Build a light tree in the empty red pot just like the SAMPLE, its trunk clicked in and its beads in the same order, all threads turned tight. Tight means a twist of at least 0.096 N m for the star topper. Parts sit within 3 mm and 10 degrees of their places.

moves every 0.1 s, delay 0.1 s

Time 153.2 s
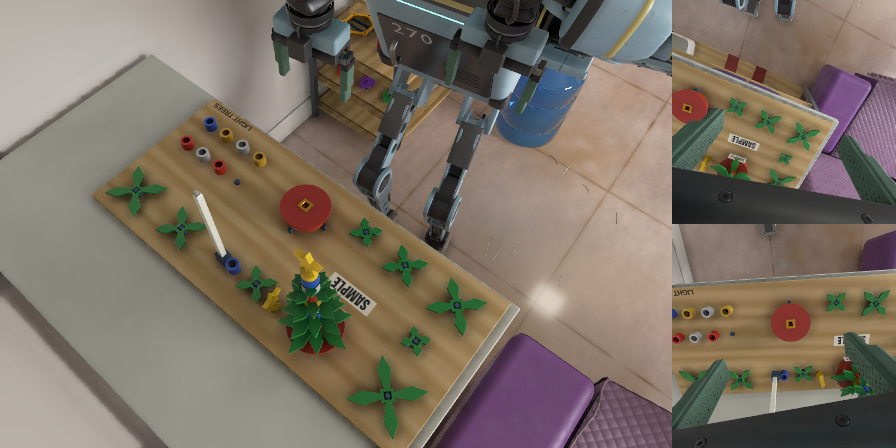C560 R488666416499600499586500449110e437626473 L557661403501600500586500449110e628621379

hold
B505499500
B517497500
B528496500
B530495500
B520497499
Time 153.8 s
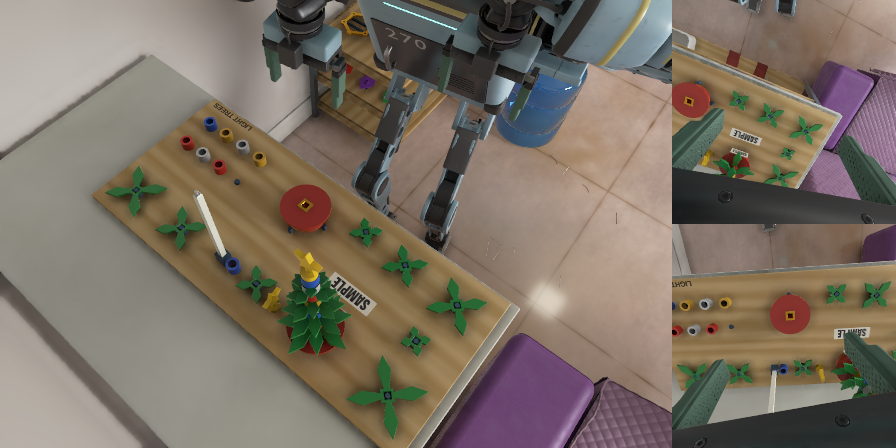C560 R480666407500600500586500448110e431626466 L549661393501600501586500449110e622621371

hold
hold
hold
hold
hold
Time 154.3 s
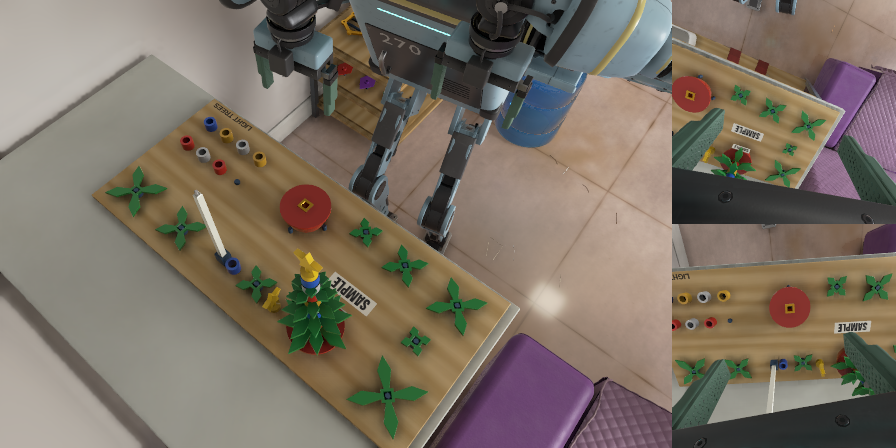C560 R481666408499600499586500448110e430626465 L550660395500600500586500449110e620621370

hold
hold
hold
hold
L499501499
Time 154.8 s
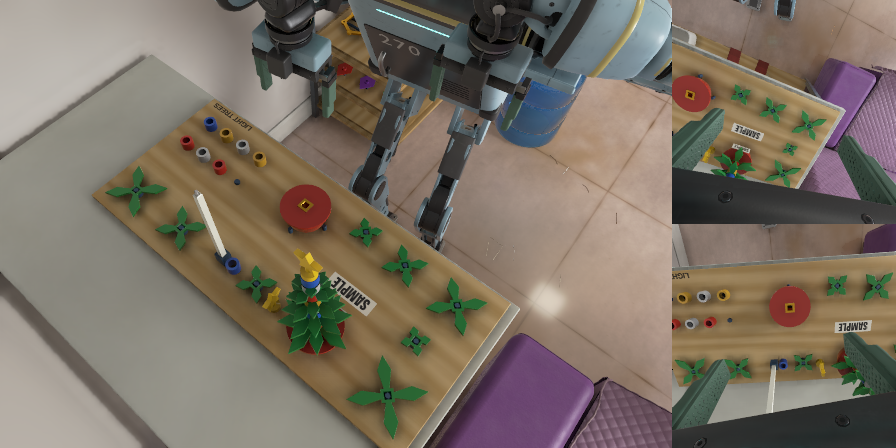C560 R481666408499600499586500448110e430626465 L549661394501600500586500449110e620621370

R497501498500503500500 L499504495501497500500
R494502496500507500500 L499509490502493499500
R489503492500512500500 L498515483503488499500
R486504489500515500460 L496520478504484499460
R484504488500517500460 L496523476504482499460
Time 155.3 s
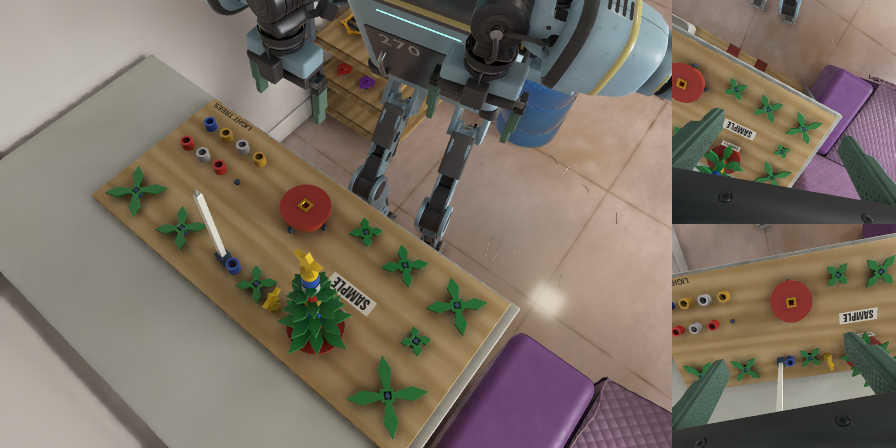C560 R476667405499600499577500436103e429626465 L548667388502600505593500463102e621625368

R483504487500519500460 L496524475504481498460
R483503487500519500460 L496524475504481499460
R483503487500518500462 L495524475505481500467
R483503488500518500500e502498499 L495523475505482500500e502511496
R484503488500518500500 L495523475504482500500
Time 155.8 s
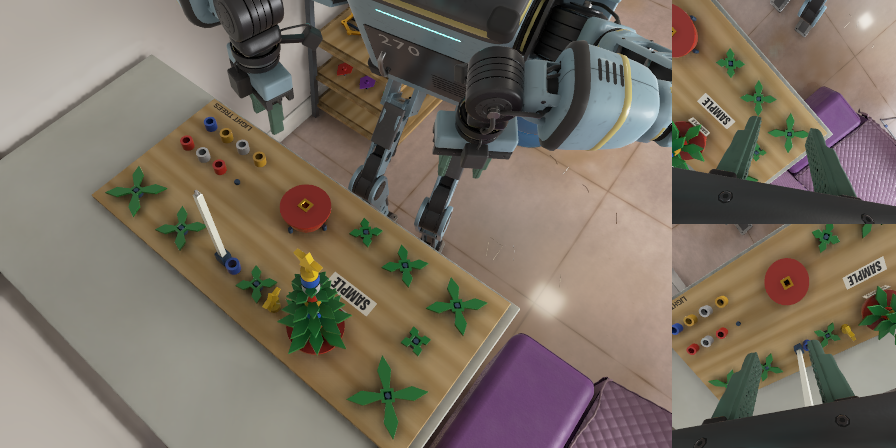C560 R467669398500600500550500413036e429627464 L546680374501599514600500497040e622632364

R484502488500518500500 L495523475504482500500
R483503487500518500500 L495523474505481501500
R483503486500518501500 L495524474505481502500
R484503487500518501500 L494524474504481502500
R484504487500519500500 L494523475504482502500
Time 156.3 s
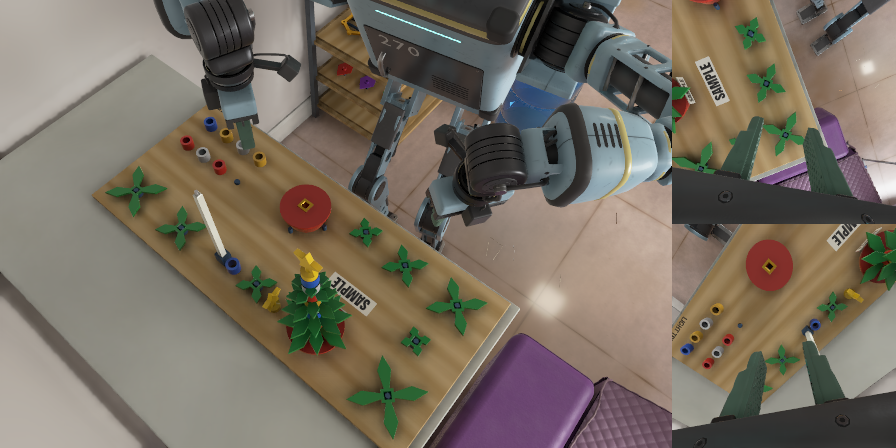C560 R458670391499600500519500402036e431628462 L543692361493597521595500532040e622640362

R483504487500519500500 L494523475504482502500e499509497
R483505487500518500500 L494523474504481502500
R484505487500518500500 L494524473504481503500
R484506488500518500500 L494524474503482503500
R484506488500518500500 L494523474503482503500
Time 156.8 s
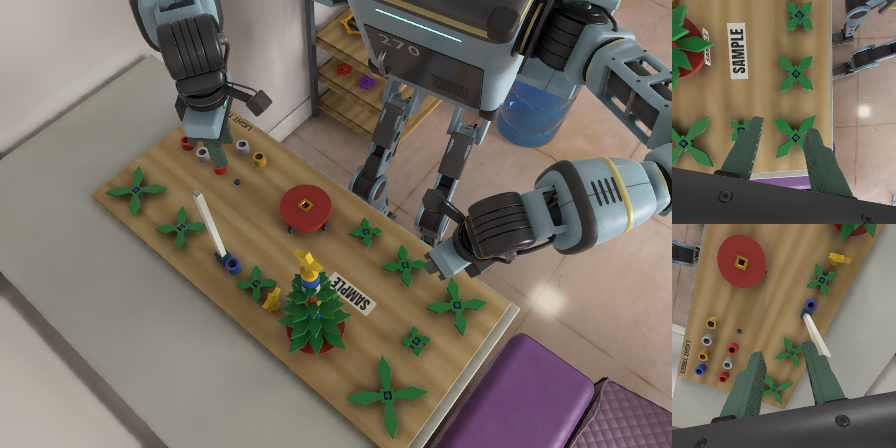C560 R449673384500600500484500401036e432629459 L540705347481595524578500562040e622646360

R484508488500518500500 L494523474503481503500
R485509488500518500500 L494523473503481504500
R485509488500518501500e505503493 L494523473503482504500
R486510489500518501500e505503493 L493523472502482504500
R487511490500518500500e504504494 L493523472502481504500
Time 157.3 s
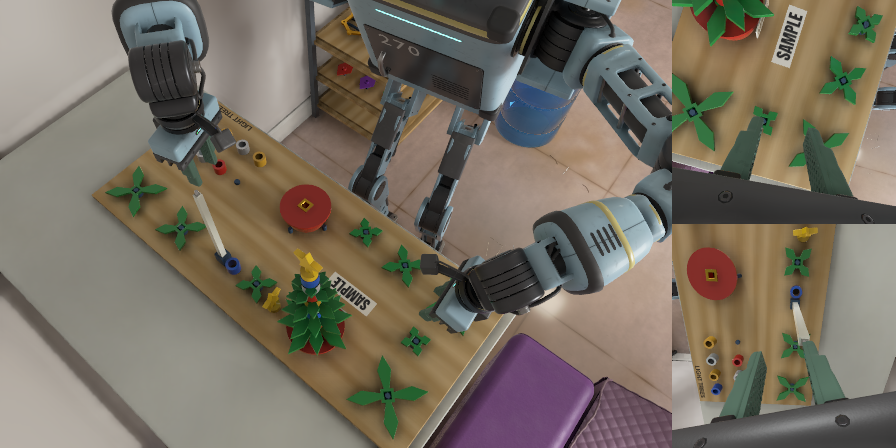C560 R441677378500600500452500412036e434632454 L536717333467592521553499585040e620654358

R488512491500516500500 L494523473502481505500
R491510493500512500500 L494523473501481505500
R494507496500509500500 L494523472501481505500e494511498
R497502498 L494523471501481505500
L494523472500482505500
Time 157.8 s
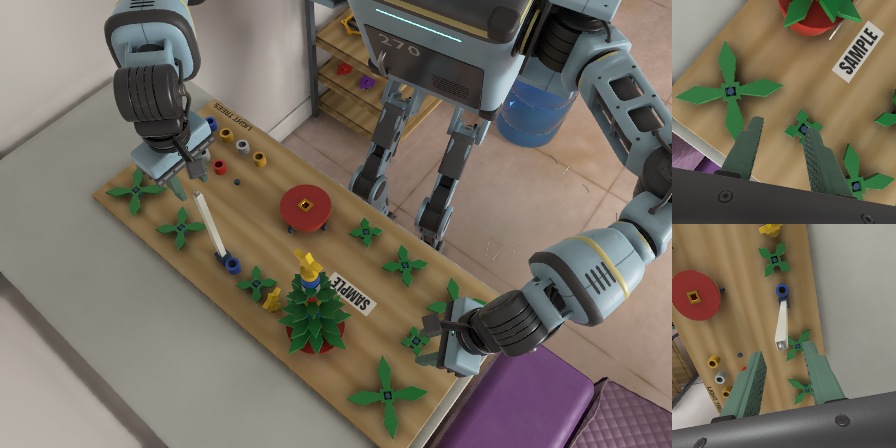C560 R437682375500600500435501424036e435634452 L533730318454588510520500598040e617661357

L495523473500482505500
L496520475500483504500
L497516480500487503500
L497511486500491502500
L499505493
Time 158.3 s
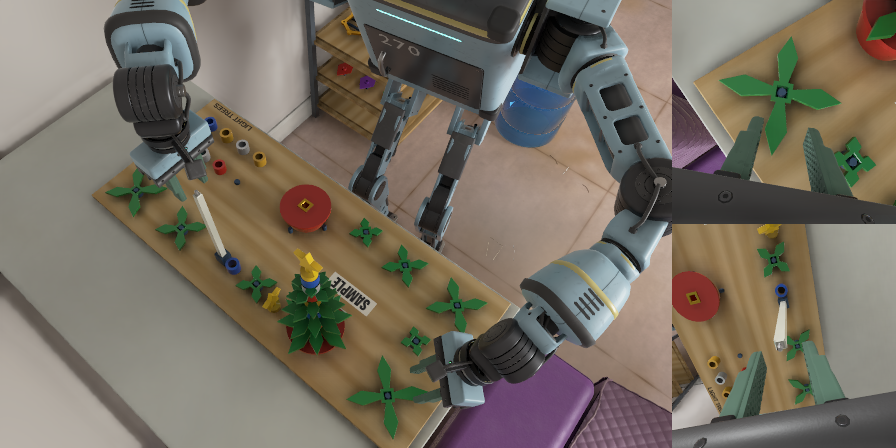C560 R437681375500600500435500424036e435634452 L530740306448585497493500600040e613667357

L499501498
hold
hold
R502509501
R504517501499499501500
R502523501
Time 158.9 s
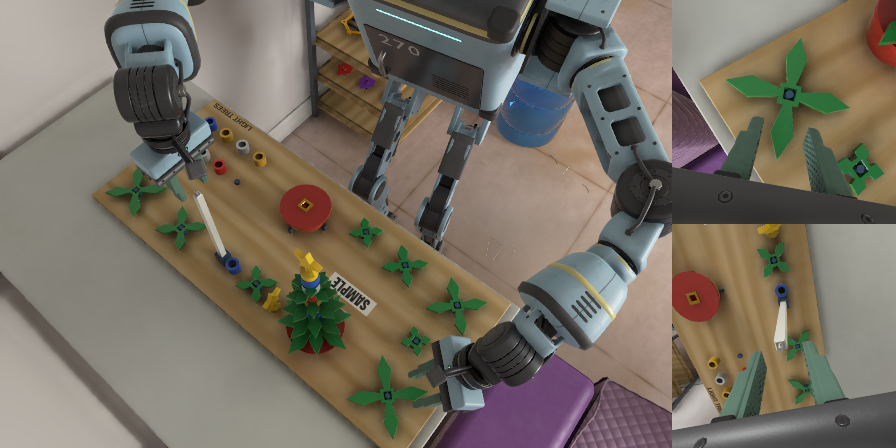C560 R438684375500600500435500424036e434635452 L530740306448585496493500600040e612668357

R500524500
R500524500
R500520500
R500512500
R500506500
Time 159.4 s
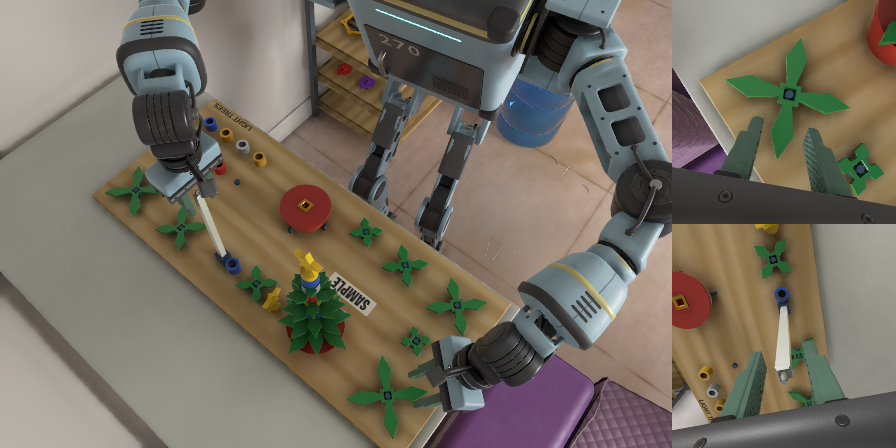C560 R438695375499600500436499423036e432640453 L530740306448585496493500600040e612668357

hold
hold
R500500500500500500464
hold
hold
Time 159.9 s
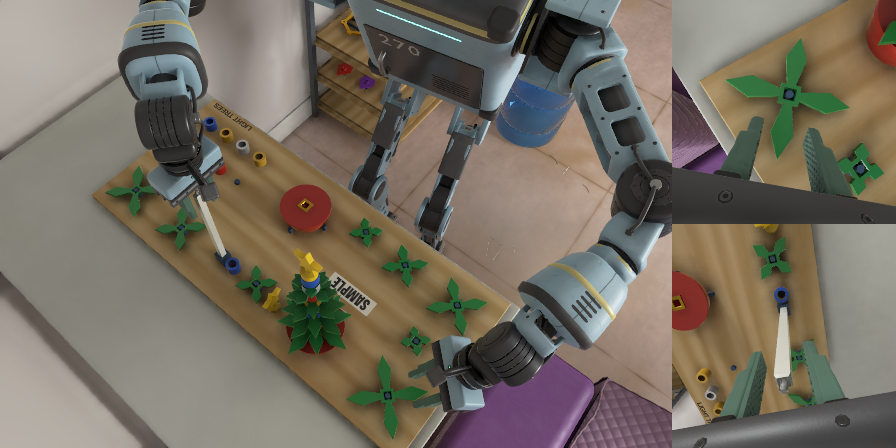C560 R438696375499600499436499423015e432640453 L530740306448585496493500600040e612668357

hold
hold
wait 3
R500498500
R500490500
R501480500
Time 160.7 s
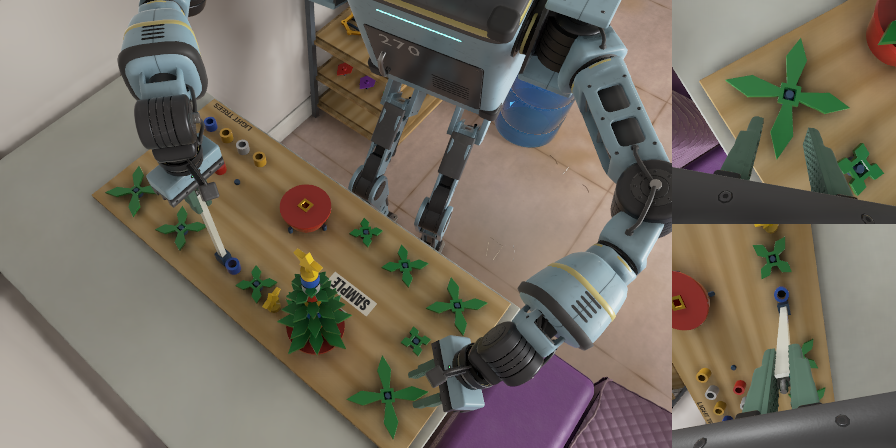C560 R438694375500600499436499423011e432639453 L530740306448585496493500600040e612668357

R503474502
R506472505
R518472513501500499500
R530476521e497480517
R540483527e496480519
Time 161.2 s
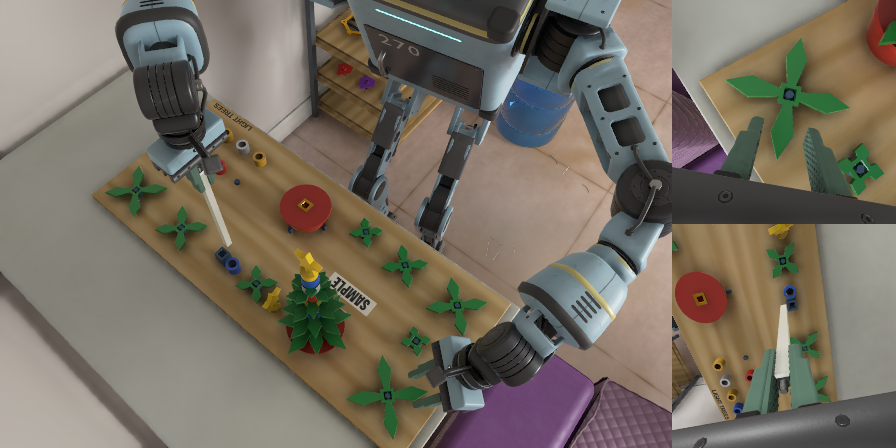C560 R445681380500600500436500423011e432632457 L530740306448585496493500600040e612668357

R545489530500501500500e496483518
R547495531
R547499530
R545504528
R543507525
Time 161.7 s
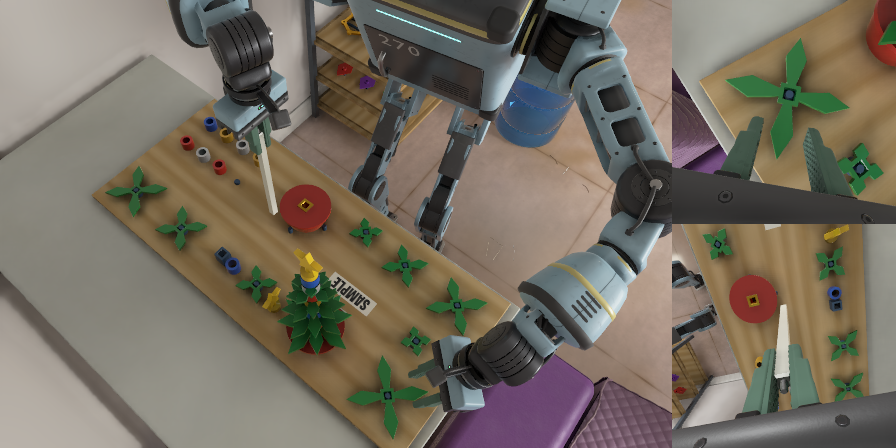C560 R470679396499600499435499424011e431625464 L530740306448585496493500600040e612668357

R534508519e505493499
R523507512
R511505505
hold
R500500500
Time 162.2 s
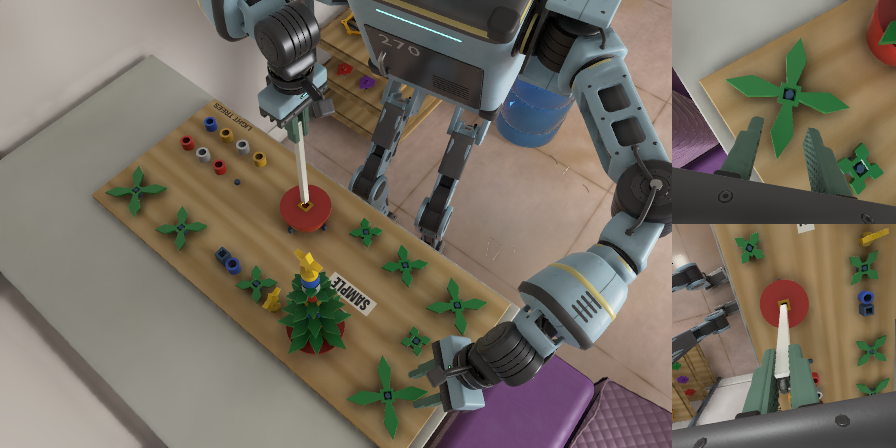C560 R480682402500600500435499424011e433623463 L530740306448585496493500600040e612668357

R500499500500501500500
hold
R500500500500500500500
R500501500
R500506499
R499511499
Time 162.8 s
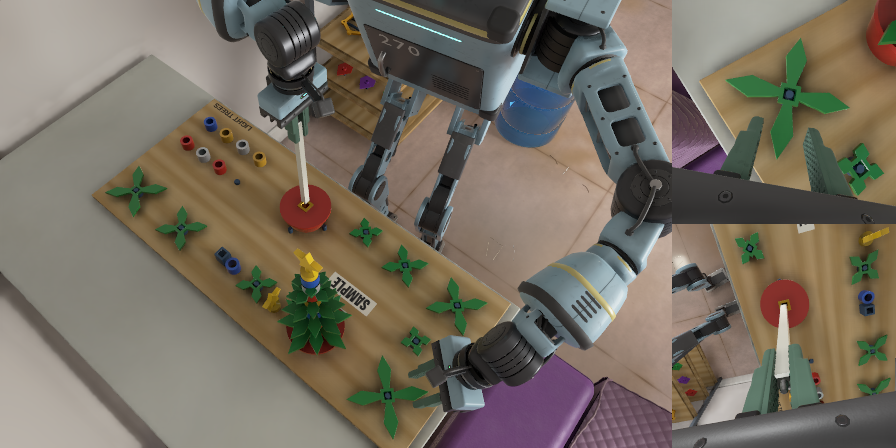C560 R480682402500600500435499424011e433623463 L530740306448585496493500600040e612668357

R499512499
R499509500
R500505500
hold
hold
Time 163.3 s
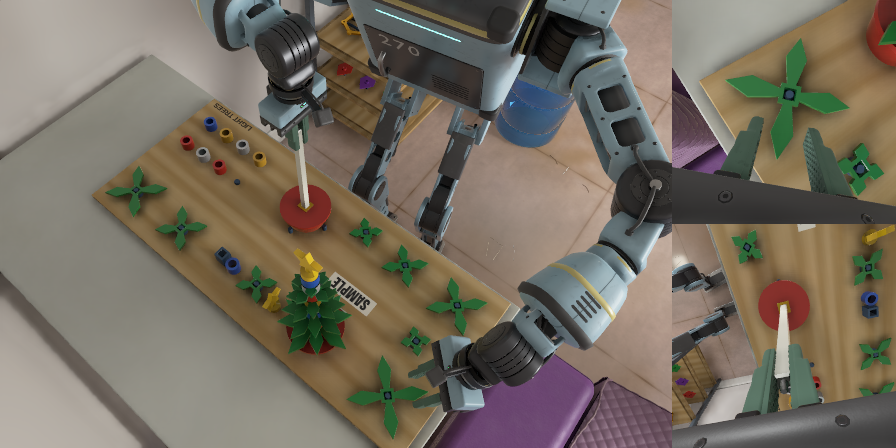C560 R480687401500600500435500424011e432625462 L530740306448585496493500600040e612668357

hold
R499506500
R499512501
R499513501
R499511501
R499511500
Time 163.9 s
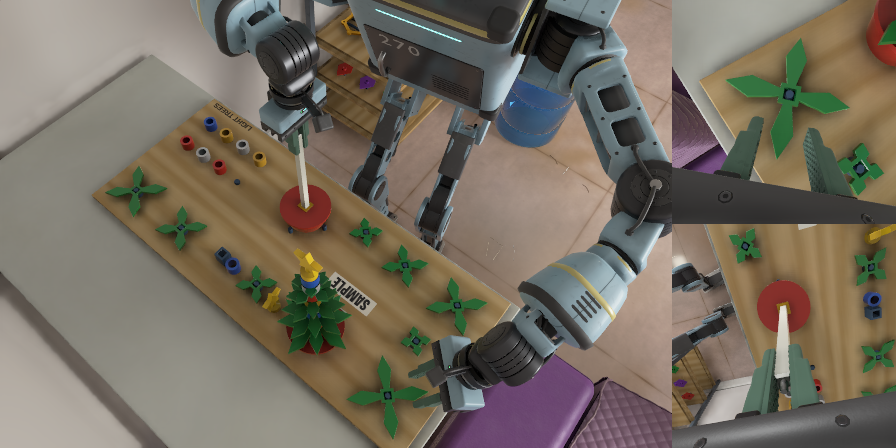C560 R480691402500600499435500424011e431627462 L530740306448585496493500600040e612668357

R500512500
R500516500
R498518500
R497519500
R498518500
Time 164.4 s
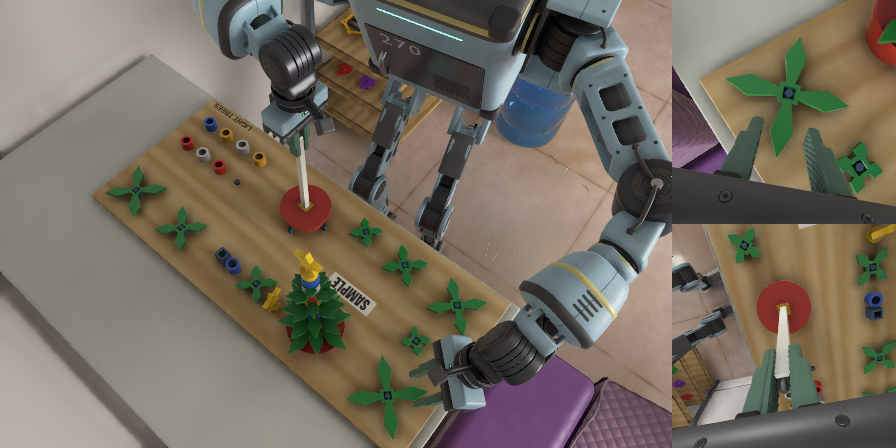C560 R480692401499600499435499424011e431628461 L531740306448585496493500600040e612668357

R498514500
R498508500e500499501
R498503500e500498502
R498499500
R498498500
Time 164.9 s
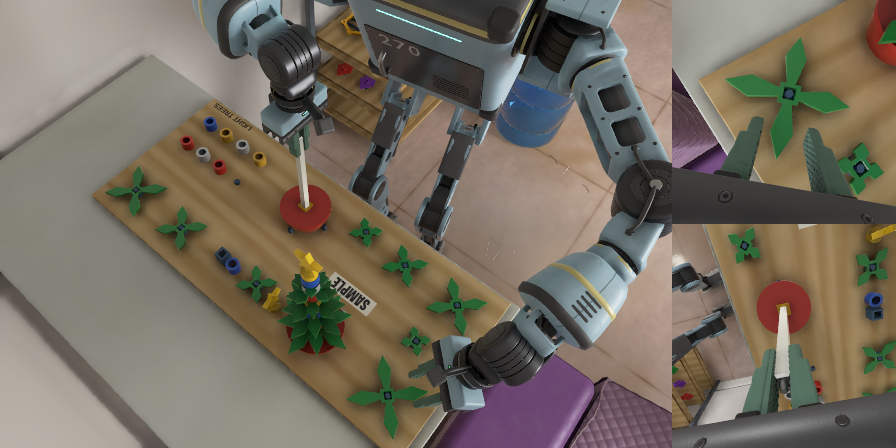C560 R480692401500600499435499424011e431627462 L530740306448585496493500600040e612668357

hold
hold
R500498500
L500502500
R500498500500501501500 L499508500500499501500
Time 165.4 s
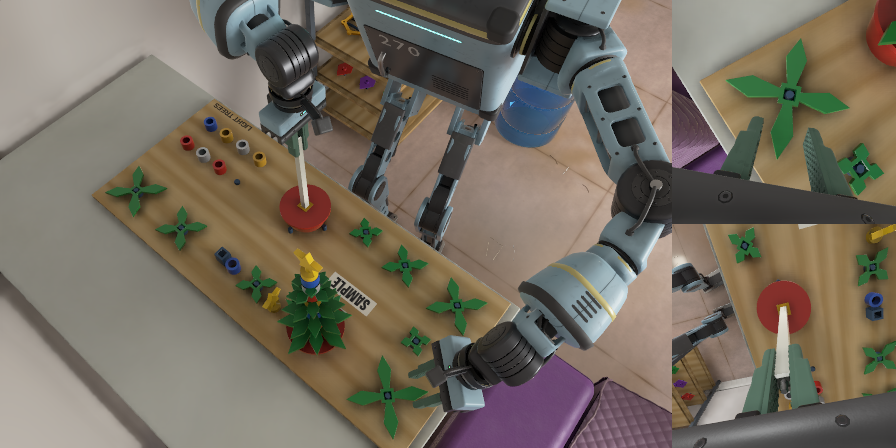C560 R480692401500600499435500424011e431627462 L530740305447585496493500600040e612668357

R500498501500501501525 L498515501
L499519501
L499517501499500500500e495506500
R500501500 L500513501
R500500500 L500506500
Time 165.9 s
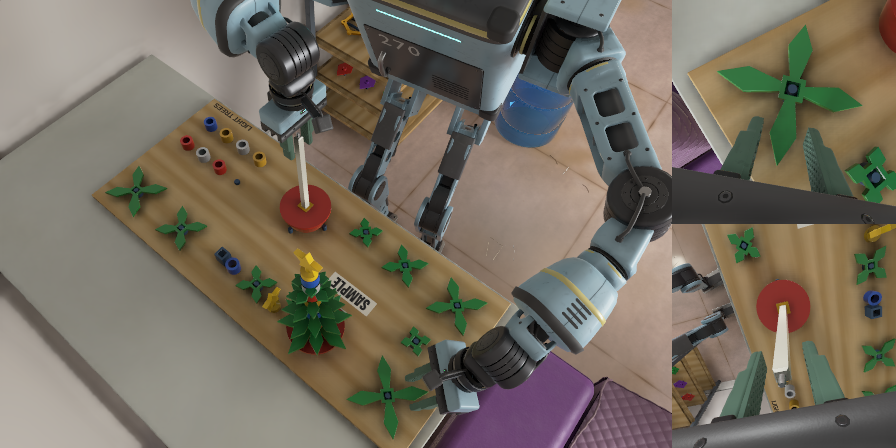C560 R479691402499600499434499425036e432626462 L530748306447585495492501600040e611671357

R500492500
R500482500 L500500499500500500473
R500474500
R498471501500500500507
R489478509498499497500
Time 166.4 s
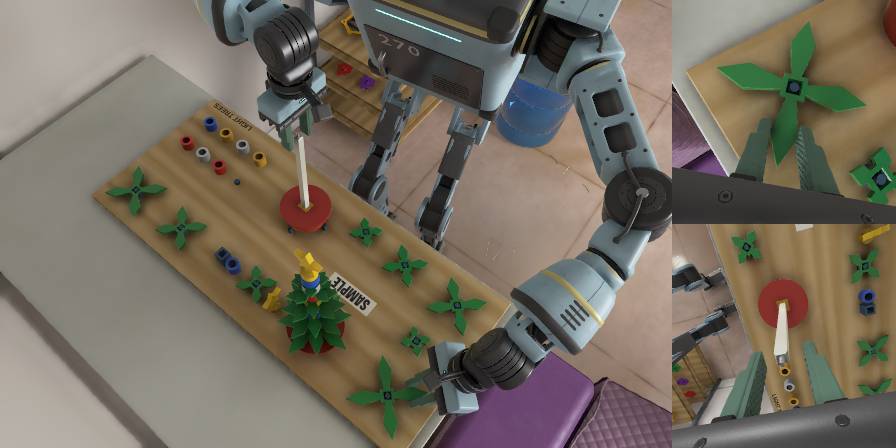C560 R479681402499600499434499425038e433623464 L530748306447585495492500600025e610672357

R479491518495497494500 L500499501
R471510523493496491500e468518544 L500492501
R469525523492496490500 L500482502500501500500
R470533522492496490500 L503473508500503500500
R471535521493495490500 L506467516500505500500
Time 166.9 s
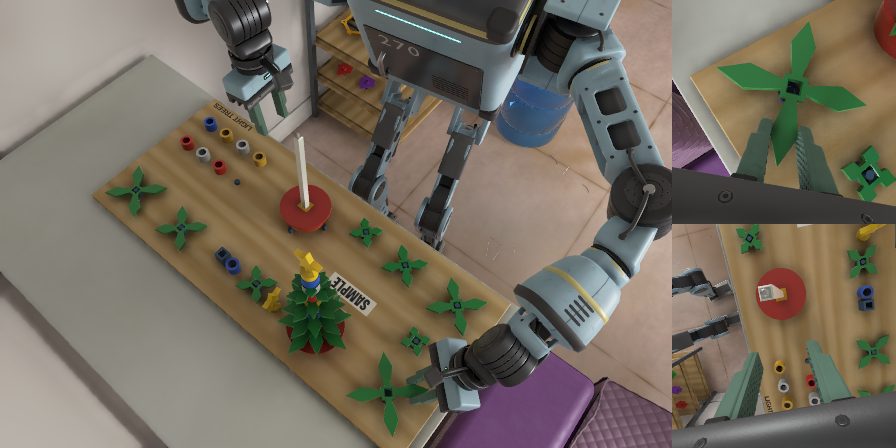C560 R464689414517598486440499420043e417634486 L530740308447585497495501600024e614668357

R472536519493495490500 L508462524500507500500e525475505
R472538519493496489500 L509458529500508500500e526474506
R473538518493496489500 L507456532501509500500e524477507
R473539517493496489500 L504457534501509500500e522481508
R473538516493496490500 L500456534500509500500e516481507
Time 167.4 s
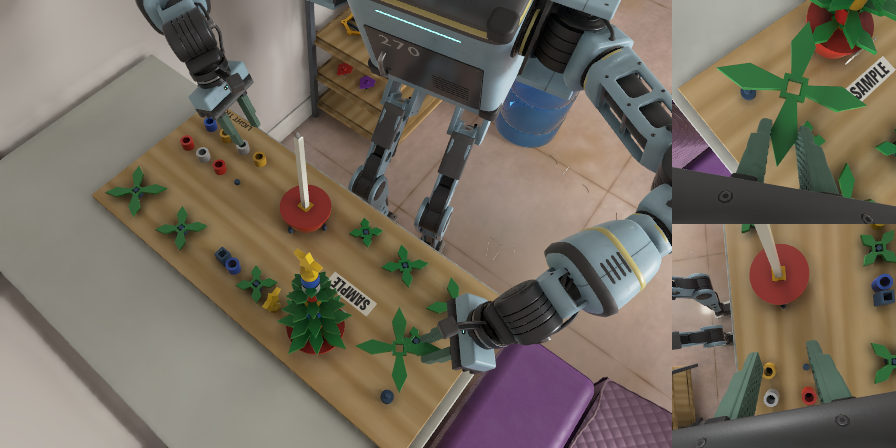C560 R450707422536591477446500416043e411653510 L534720322447585504508501600024e627656360

R473539516494495490500 L498458534500509500500e512482506
R474540515494495489500 L494460535501509500500e507483505
R474540514494496489500 L490461537501510500500
R475537513494496490500 L485462537500510500500
R477535512495496491500 L482464538500509500500
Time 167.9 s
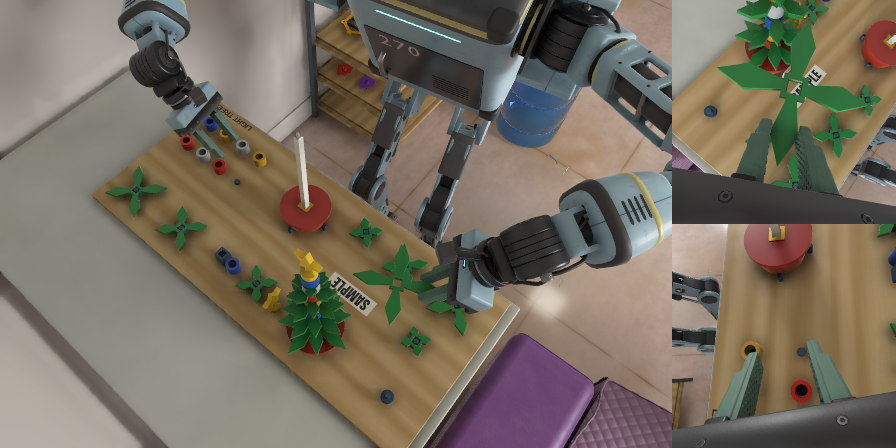C560 R437728430555579471453500412043e411664521 L530698341448585512525501597024e630647363

R482528509496497493500 L478467537501509500500
R488519506497498495500 L475469537501509500500
R494509502 L472472537500509500500e476480498
R498503501 L469474537500509500500e471480498
R500500500500500500500 L465478535500509500500e467483498
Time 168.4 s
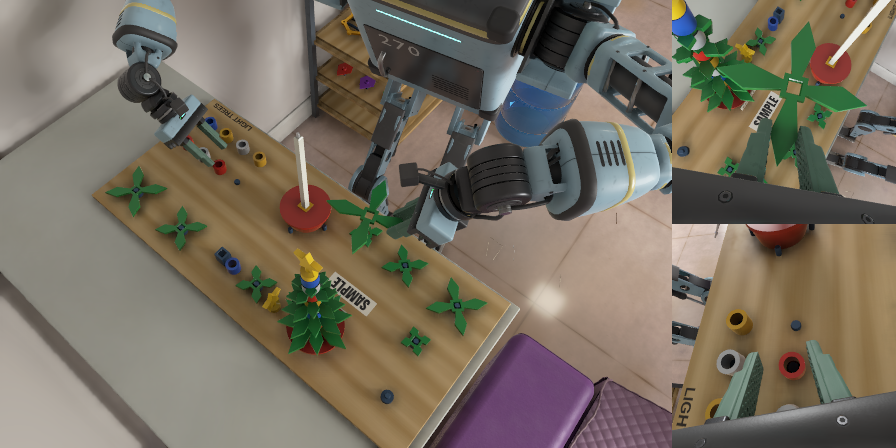C560 R431737433562573469456500410043e412667520 L515681363452585522542501591024e619637362

L463482534500509500500e463487498
L460484533500509501500e459489499
L458488531501509501500e455490501
L455494530501509500500
L454497527500508500500
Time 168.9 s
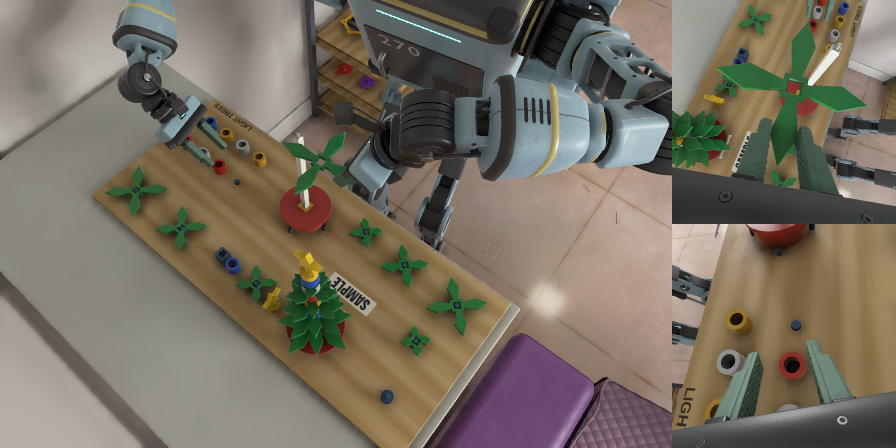C560 R431737433562572470456500410043e411668520 L495675378456585529555500584024e596631362

L455502523500508500500
L458505519500507501500
L467507513500506501500e466505507
L478506508500504501500
L489503503
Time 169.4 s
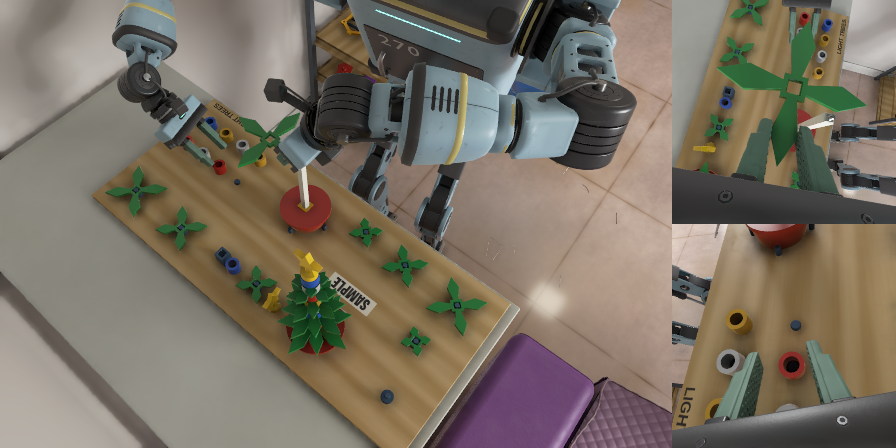C560 R431737433562572469456500410043e411668520 L476677387459585534565500576024e575633366

L497501501
R500500500
hold
R500502500 L501500500
R500509498500499500500 L508500504499500499500
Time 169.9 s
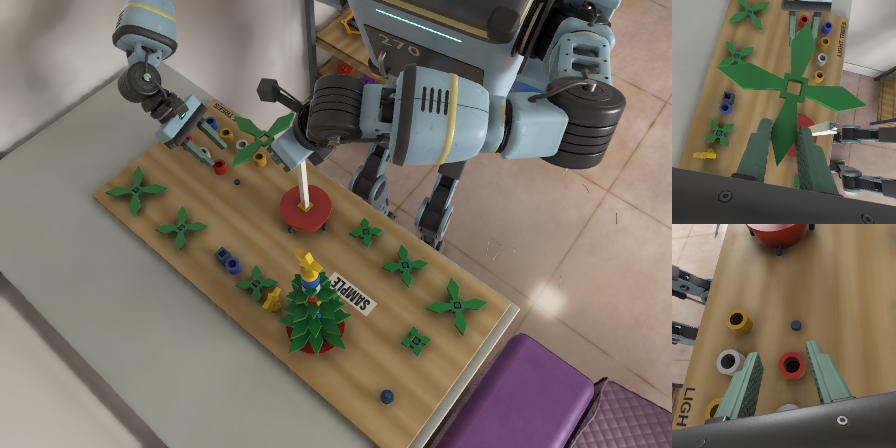C560 R431737433562572469456500410043e411668520 L475677388459585534565500576024e574634366

R501517497500499499500 L516501508
R502520497500499499500 L523501510499500498500
R501519499 L525501512499500498500
R500513500 L523501512499500498500
R500507500e499498495 L519502509499500498500
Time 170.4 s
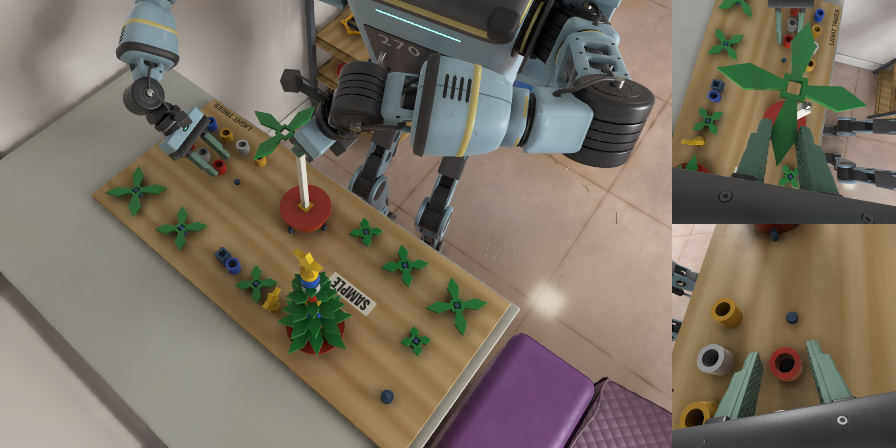C560 R431746432563572470457500410043e411671516 L486678393461586532565500576024e583631364

Re499497498 L511507505e508495500
R500500500500500500473 L504513501e502501499
R499500500500500500500 L500516500
L499519500
L500526500
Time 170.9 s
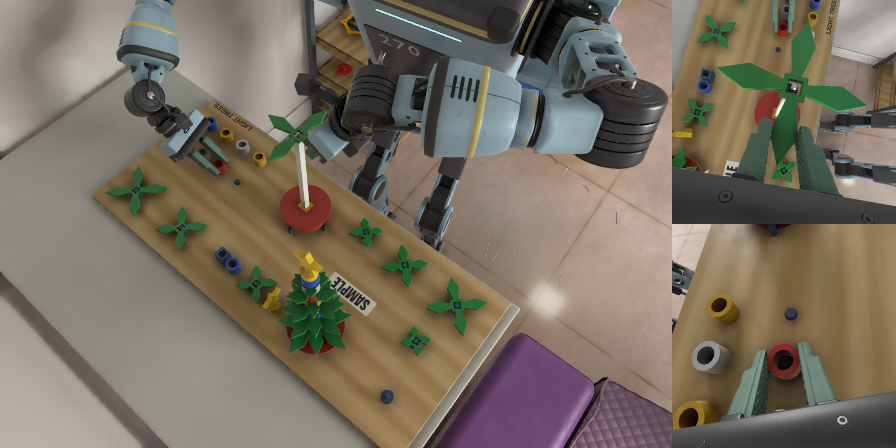C560 R431747432563572470457500410027e411670515 L489685394463587532565500576024e585632363

R501498500 L500536499
R501491500 L500545499e496517495
R501481499 L500551499
R504470497500498500500 L500553499
R509463493500497500500 L500553499
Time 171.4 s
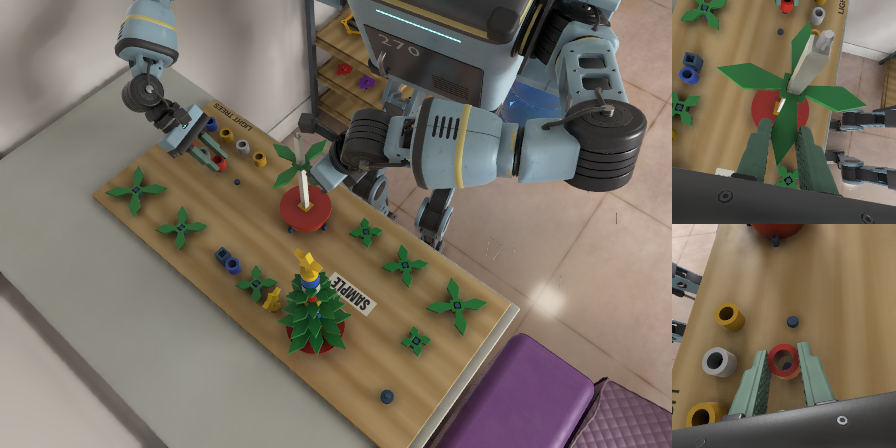C560 R433737431563572471458500409027e411668517 L489711394463587532565500576024e582643360

R516457488500496500500 L500553499499499500500e491524497
R520454485500495500500 L500552498e489522499
R524454482500494499500 L500544498e492521499
R526455480500495499500 L500535498e492518500
R527457480500495499500 L500525498
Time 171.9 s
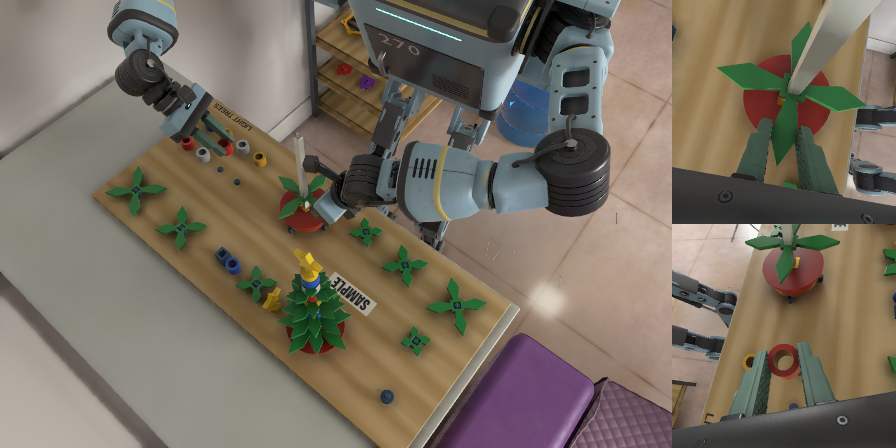C560 R444713422565572477467500406027e410662513 L489735394462587532565500576024e578655360

R528456480500495500500 L500514498500500500516
R529457480500495500500e500483476 L500507498
R529457479500495500500e502479472
R529458480500495499500
R530457481499495499500 L500497499
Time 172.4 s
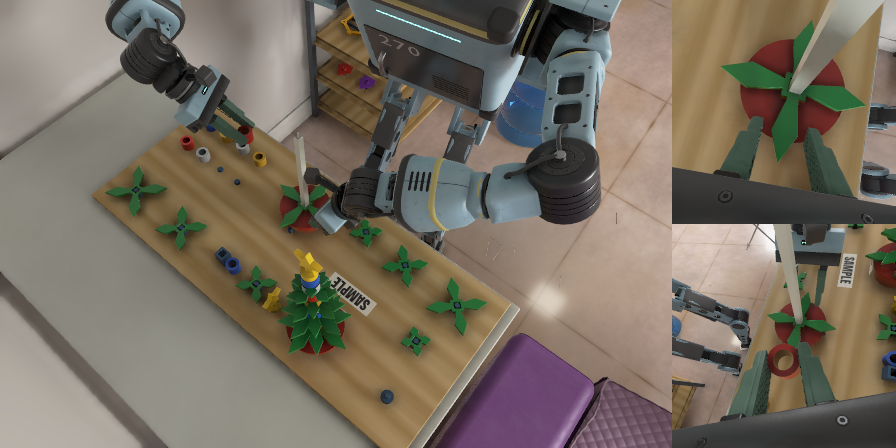C560 R458692413567572483475500403027e411652499 L489737394462587532565500576040e577657360

R529460483500495500500 L505493497
R527461484500495500500 L510485491499501500500
R522470488e507483481 L521484482500506500500
R515479492500498500500 L531487473500511500497
R507490496 L538493468501513500500
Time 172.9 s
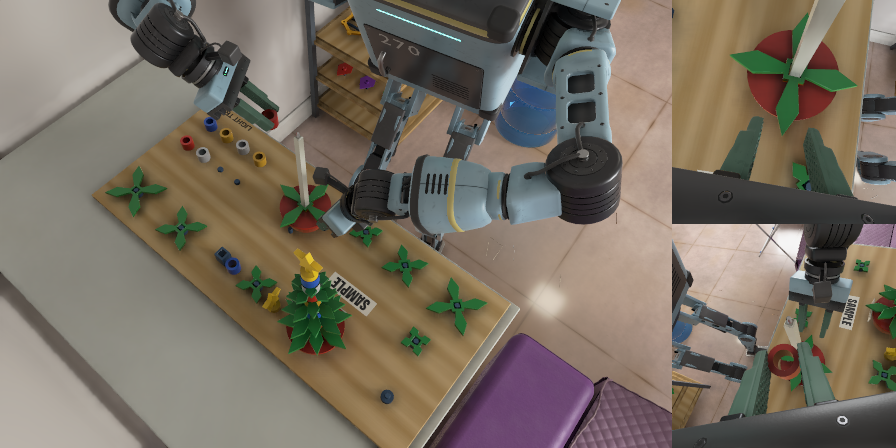C560 R471674405568572488482500402027e414644487 L499731385466587535573501569037e588657357

L541498466501514500500e538509496
R499500500499500499500 L542504466501515500500e534509498
L543505466500515500500e531509500
R500500500500500500500 L543508466500515500500e528510501
R501500500 L543508465500515501500e522508501
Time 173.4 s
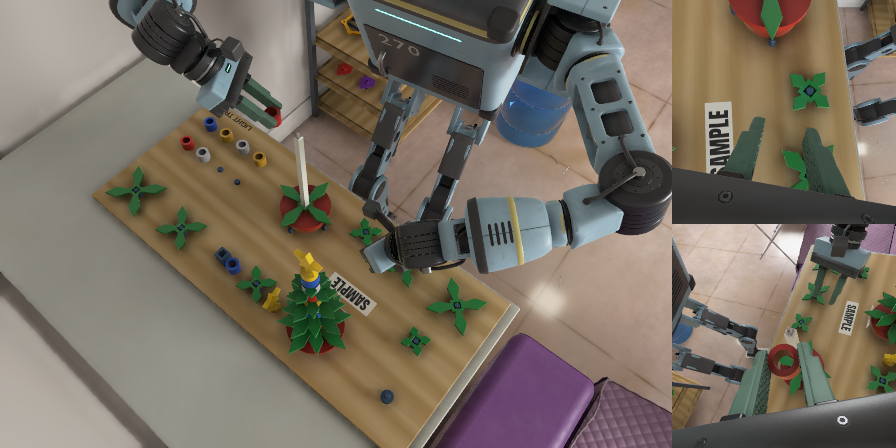C560 R471673405569572487482500402027e414643487 L520733368475586544587500549037e606662356

L543510467501515500500e517508501
L542507466500515500500e515506502
L542508466500515500500e511506502
L543509466500515499500e506504501
L541507467500515499500
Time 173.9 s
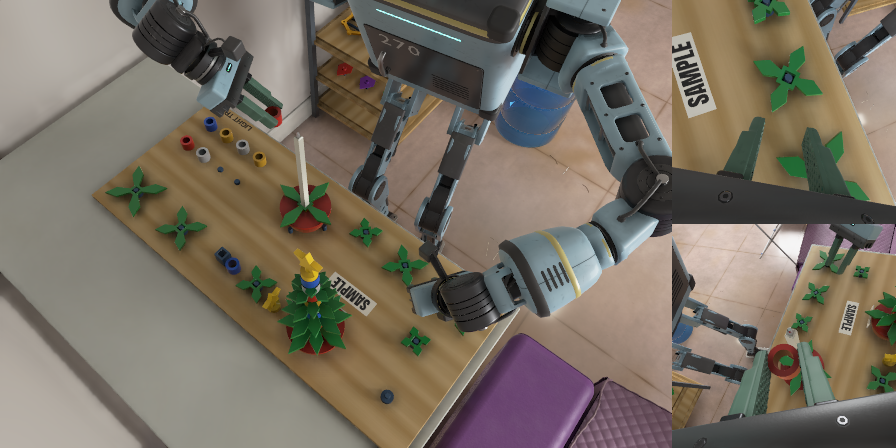C560 R472673405568572487482500402027e414643487 L543737350487585550597500524037e613666357

L538506470500513500500
L530504476501510500500
L521503484500507499500
L509501492500504500500
L503501498500502500500
